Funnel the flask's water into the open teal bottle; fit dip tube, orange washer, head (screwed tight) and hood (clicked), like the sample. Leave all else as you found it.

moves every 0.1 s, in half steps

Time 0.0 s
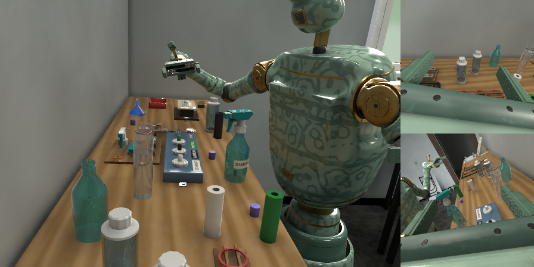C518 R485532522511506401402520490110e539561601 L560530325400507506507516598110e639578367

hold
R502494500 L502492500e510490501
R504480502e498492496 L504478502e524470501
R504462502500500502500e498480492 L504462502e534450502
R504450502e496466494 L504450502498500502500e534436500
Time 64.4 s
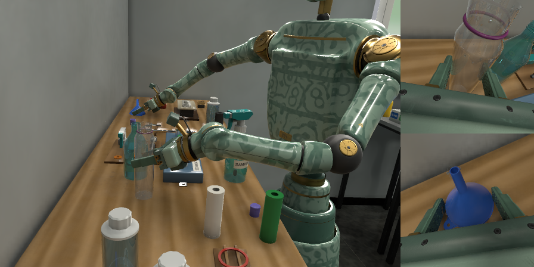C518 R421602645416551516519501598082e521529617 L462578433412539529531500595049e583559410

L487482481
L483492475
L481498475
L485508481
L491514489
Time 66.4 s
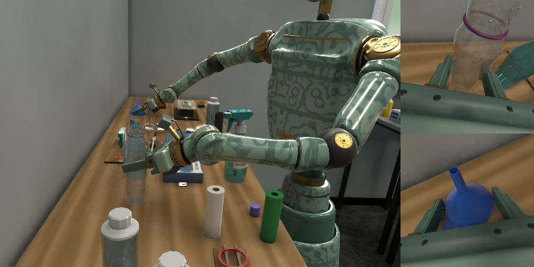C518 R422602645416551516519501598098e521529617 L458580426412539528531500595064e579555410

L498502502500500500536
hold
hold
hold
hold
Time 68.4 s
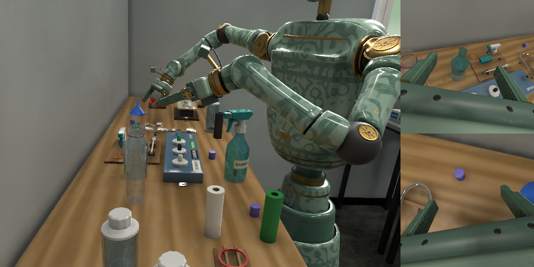C518 R443582604447578466442495581110e530496627 L481541455420544540545501589100e582547399

R529494405511434477500e473520487 L453498592500514496500
R529498413511438477500e476550493 L450512575498512498500
R524498435509452478500e496596502 L459516550498508498500
R518498457507464482500e502630498 L468518530
R514496465505472484500e491618481 L475518521
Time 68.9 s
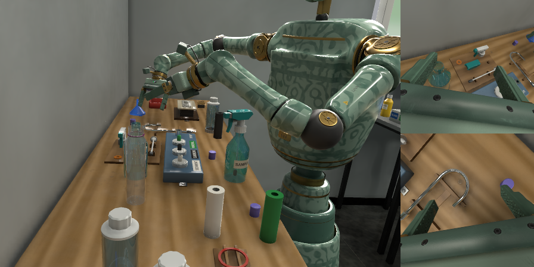C518 R448581584482588456410504544110e527513625 L470543472425547546552500585100e569545411

R518502455507470480500e474590465 L477520515500502500500
R520498429507458478500 L486508507
R527500411509452478500 L496502502
R529500405511452487500
R527500409510460495500
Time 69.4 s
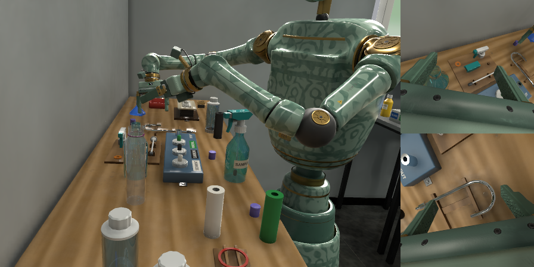C518 R454581566512591461402517511110e516529613 L467546474425547547553500585100e567545414

R524504419506474498500
R519506437504486498500
R512504465
R505500488500498500500
hold
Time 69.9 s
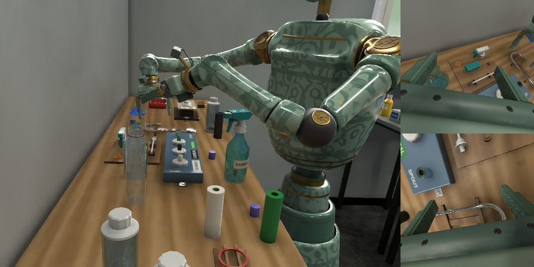C518 R458582553518593467402518498110e512532607 L467546474425547547553500585100e567545414

hold
R500498502
hold
B501502502
B504510507
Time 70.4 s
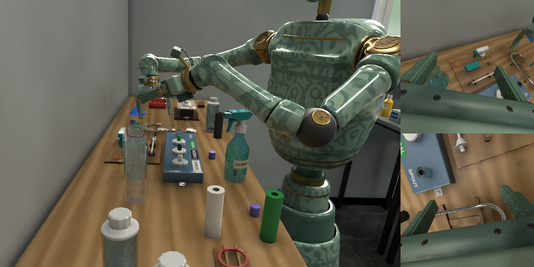C518 R458582553518593467402518498110e512532606 L467546474425547547553500585100e567545413

B509520514
B511526518
B509522515
hold
hold
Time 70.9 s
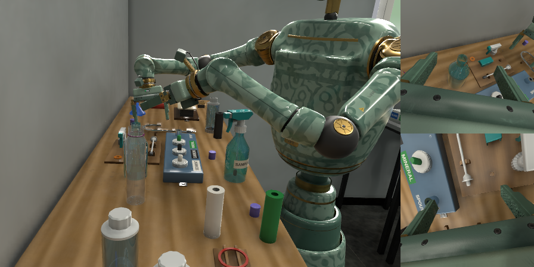C518 R457582534519593468402518494110e508532591 L470546455423547543549500587100e573545401

hold
hold
hold
hold
hold
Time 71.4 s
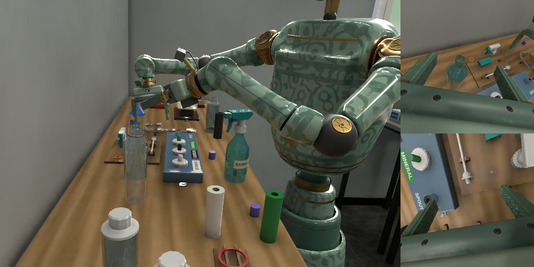C518 R457582536519593468402518494110e508532592 L470546457423547543549500587100e573545402

hold
hold
R502498500500500500460
R502498500500500500460
R500500500500500500460
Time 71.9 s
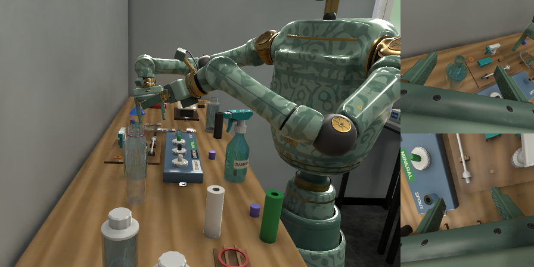C518 R457582536519593467402518494070e509532592 L470546458423547543549500587100e573545402

R500500500500500500460
hold
hold
hold
hold
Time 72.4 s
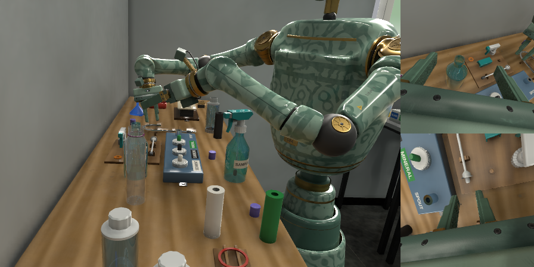C518 R457582536519593467402518494030e508532592 L470546458423547543549500587100e573545402

hold
R502510496
R505526490
R507538484500498500500
R509544482
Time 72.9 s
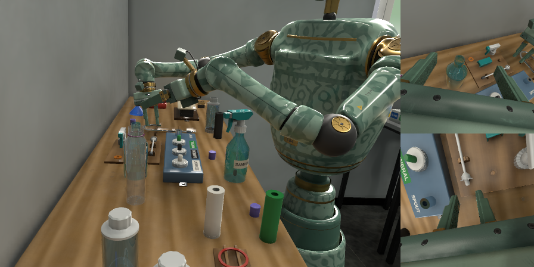C518 R458587534520593468402519493030e509534591 L470546458423547543549500587100e573545402

R509544484
R511544487
R509540486
R509536486
R507524490
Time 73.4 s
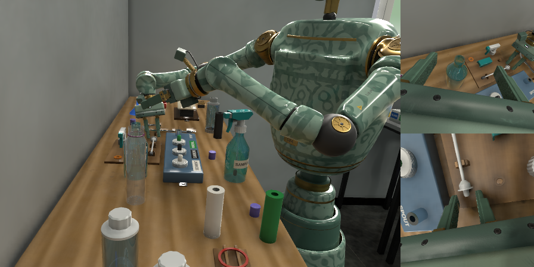C518 R460598530520593468402519493030e509540588 L470546458423547543549500587100e573545402

hold
hold
hold
hold
hold
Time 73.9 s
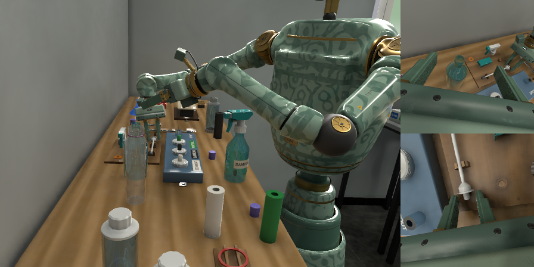C518 R460599530520593468402518493030e510540588 L470546458423547543549500587100e573545402

R502498500
hold
hold
R500498500500498500477
hold
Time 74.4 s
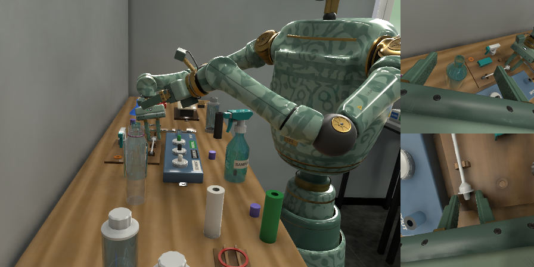C518 R460599530520593468402518493015e509540588 L470546458423547543549500587100e573545402

R502498500500500500500
hold
hold
hold
R500478500
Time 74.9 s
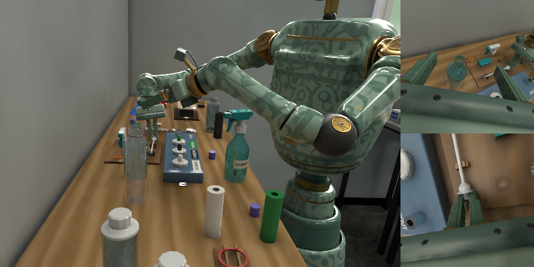C518 R460599530520593468402518493009e510540588 L470546458423547543549500587100e573545402

R500456498
R501430486496500498500
R502416470492502492500
R498406456483508481500
R499404444476516469500
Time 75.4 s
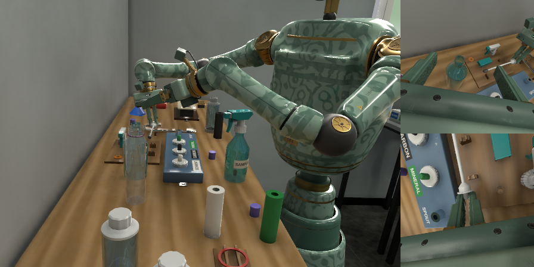C518 R460582524525589462403524494009e506535587 L470546458423547543549500587100e573545402

R501410440474528457500e476504457
R501416440477536447500
R501428444481542439500
R499432446488546431500
R499436448494546428500
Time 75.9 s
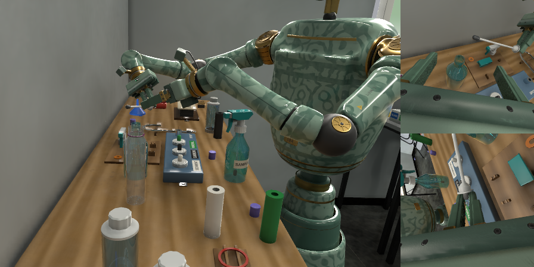C518 R460561510545561435428568514009e501536576 L470546458423547543549500587100e573545402

R497436448498544426500
R495436446502542424500
R495438446504542422500
R493438446504540420500
R493438444506538418500e508538456
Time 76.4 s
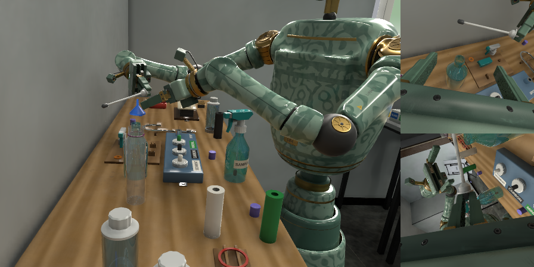C518 R459544496549529417496595530009e499541566 L470546458423547543549500587100e573545402

R489436439506536418500e511540451
R489436435508534418500e513540449
R488434433512532419500
R490434429518528421500
R490436427528522427500
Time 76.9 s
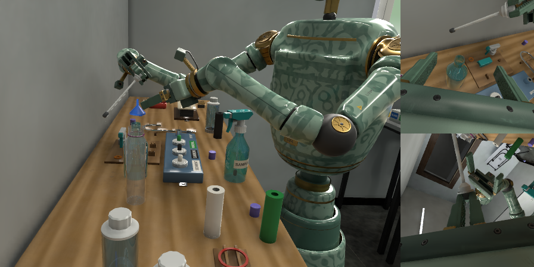C518 R456528479535506407567568530009e501548552 L470546458423547543549500587100e573545402

R492440425540518432500
R494446430549520439500e475454451
R499452436551522445500
R507456446545524454500
R510464458536524466500
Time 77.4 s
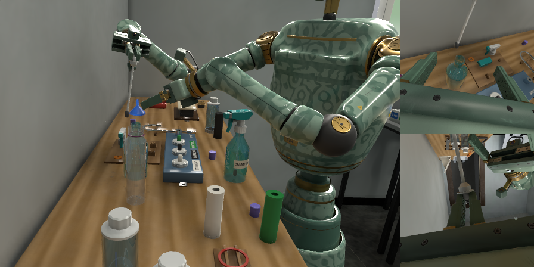C518 R455515462526527407595511530009e496538540 L470546458423547543549500587100e573545402

R509488476521516479500
R504512492
R500518502
hold
hold
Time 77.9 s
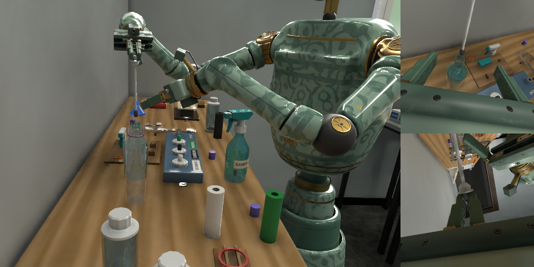C518 R455515459523534409597500524009e496537539 L470546458423547543549500587100e573545402

hold
R502508498
R502518496
R502528498
R502534500
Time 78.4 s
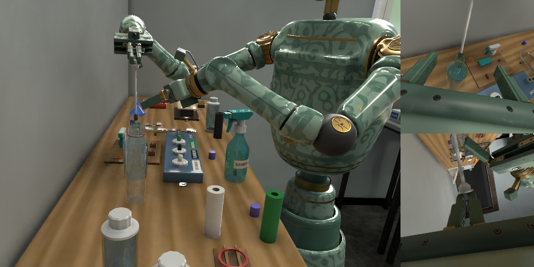C518 R456518458523534409597500524009e496539539 L470546458423547543549500587100e573545402

R502550502
R502564502
R502576502e522540503
R502580502
R502578500
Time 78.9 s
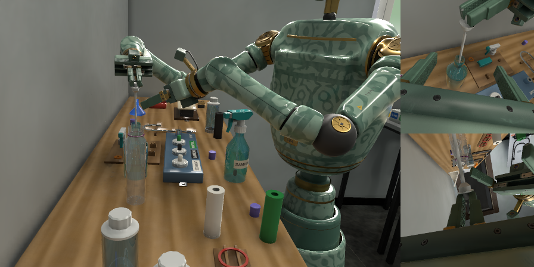C518 R456535458523533408597500524009e501548541 L470546458423547543549500587100e573545402

R504576500
R504568502
R502558502
R502534502
hold
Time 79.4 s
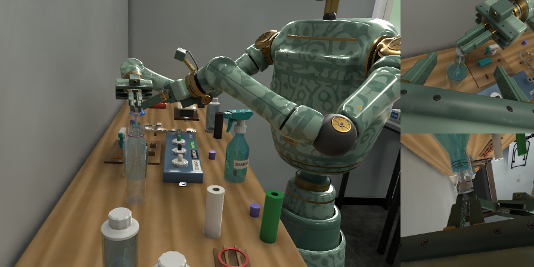C518 R456551458523533408597500524009e505554542 L470546458423547543549500587100e573545402

hold
R500498500
hold
R500500500
R502508498
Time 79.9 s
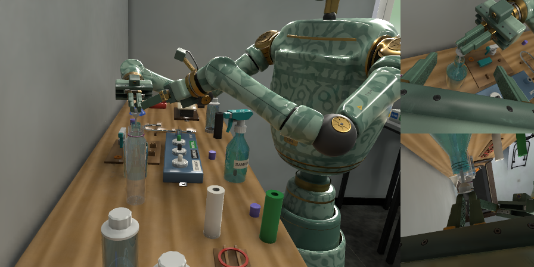C518 R456551458522533408597500524009e505554542 L470546458423547543549500587100e573545402

R502518498
R502522498
R500520498
R500516500
R502514500
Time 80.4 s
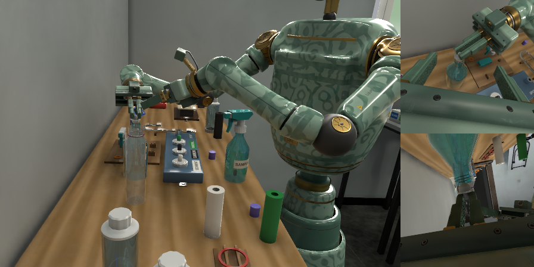C518 R456557458523533408597500524009e506555542 L470546458423547543549500587100e573545402

R502512500
R502510500
R500506500
hold
hold
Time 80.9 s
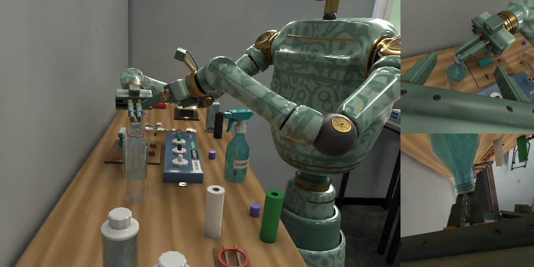C518 R456559458522533408597500524009e507555542 L470546458423547543549500587100e573545402

R502498500
hold
R502498500500500500529
hold
hold
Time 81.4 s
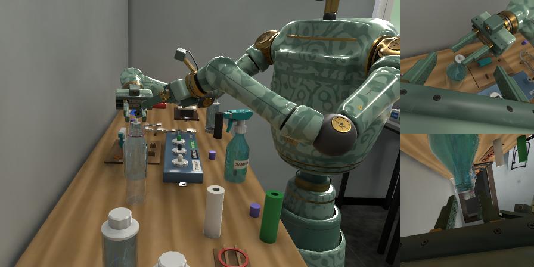C518 R456559458522533408597500524038e507555542 L470546458423547543549500587100e573545402

hold
hold
hold
R500498502 L500504500502502500500
R497486516 L500534496508510504500
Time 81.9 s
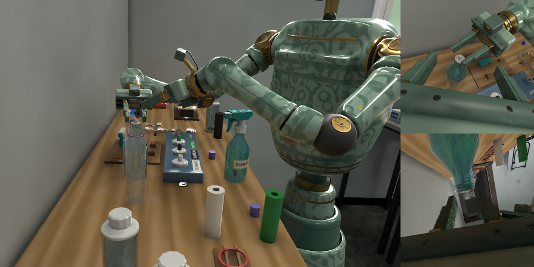C518 R456559458522533408597500524038e507555542 L470546458423547544550500587100e573545402

R493472528502500500500 L498568494514518509500
R490468534510502501500e489488517 L498594494517518515500
R490472532520504501500 L496606498517510519500
R491490528538510504500 L488616497509490519500
R491510524555510511500 L478612499499476516500
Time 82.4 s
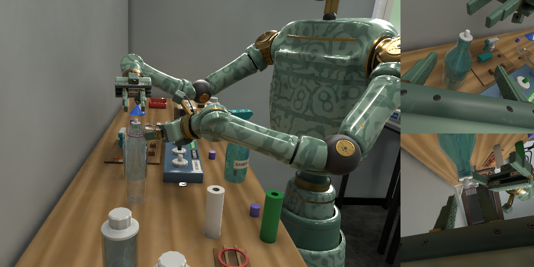C518 R453553465519547414598498520038e503551547 L468570456422531554556496583100e581560408

R491522524561498525500 L470584508496480508500
R489526527560482537500 L463552518
R488528531556466543500 L459528524
R488528533552454545500 L461524524
R488528535550444545500 L465522522
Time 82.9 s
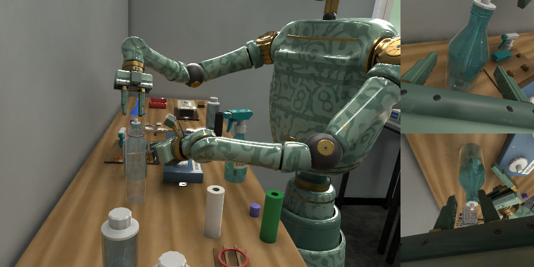C518 R451560472508587451590515540038e495536549 L459584460417529547549500587100e575561420

R486530537546438543500 L471516516
R484532535542432542500e484450501 L483510511
R482534535540428542500e489456511
R482536535536426544500e493472518
R480538533532424546500e497480528
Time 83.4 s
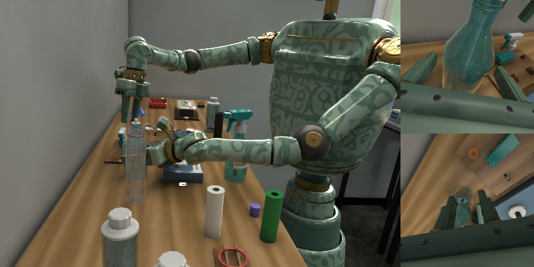C518 R446569481488598486542518589038e491524550 L454586463417529547549500587100e571559425

R478542531528426546500e500492536
R479542527524428543500
R483546523518428539500
R485546519510434533500
R485552517503450524500
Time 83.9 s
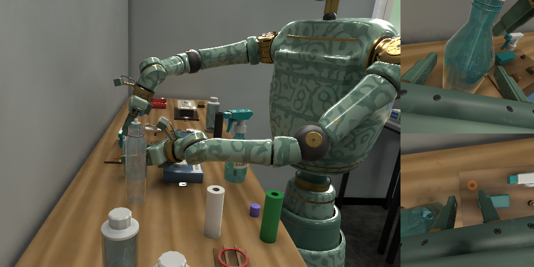C518 R440581488459591488475502597038e493526561 L454586463417530547549500587100e571559425

R487556515497466518500
R492536508497484510500
hold
hold
R502500500498500500500
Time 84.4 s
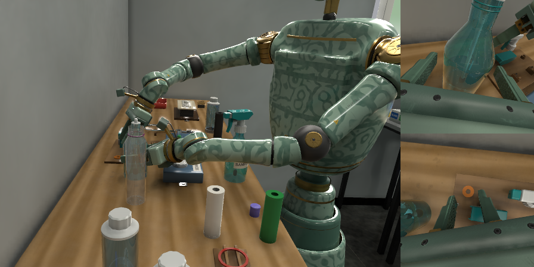C518 R438588490454587480460499591038e495530565 L454586462417529547549500587100e571559425

hold
R502498502500500500500
hold
hold
R500500500
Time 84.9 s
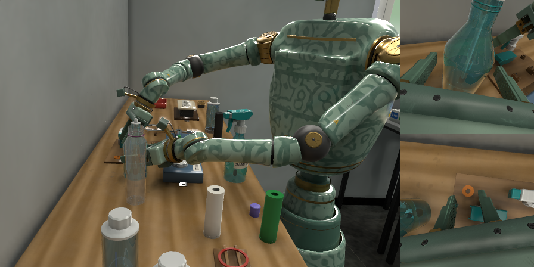C518 R438588490454587480459500591038e495530566 L454586463417529547549500587100e571559425

hold
hold
hold
hold
hold
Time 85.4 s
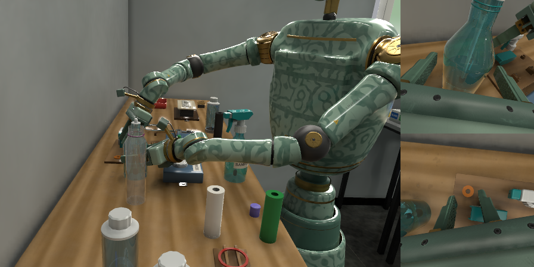C518 R438589490454587480459500591038e495531566 L454586463417530547549500587100e571559425

hold
hold
hold
hold
hold
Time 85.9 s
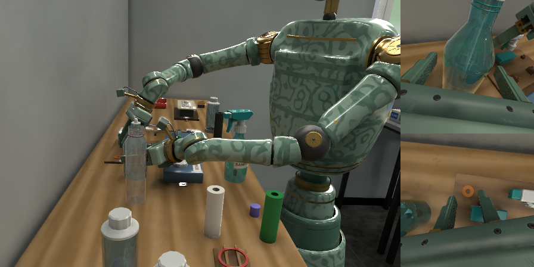C518 R438589490454587480459500591038e495531566 L454586463417530547549500587100e571559425

hold
hold
hold
hold
R496510498 L500498498500500502465
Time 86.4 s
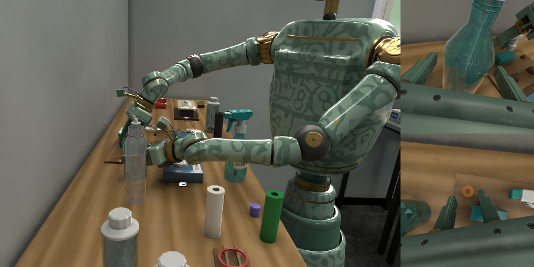C518 R438589490454587480459500591038e495531566 L454586463417530547549500587100e571559425

R490522493 L500498496
R488530491
R488530493
R488532493 L500500500
R488530495
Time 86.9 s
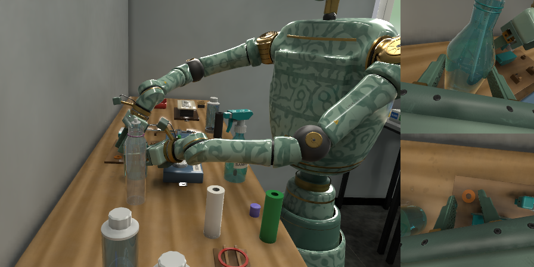C518 R435596489454587480459500591038e495534561 L454586462416529547549500587070e571559425

R490528495
R492524496
R496514498
hold
R500500502
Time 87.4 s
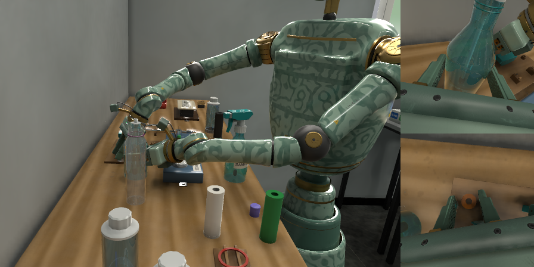C518 R433601488454587480459500591038e496537559 L454586462416529547549500587070e571559426

hold
hold
hold
R500500500500500500484
hold
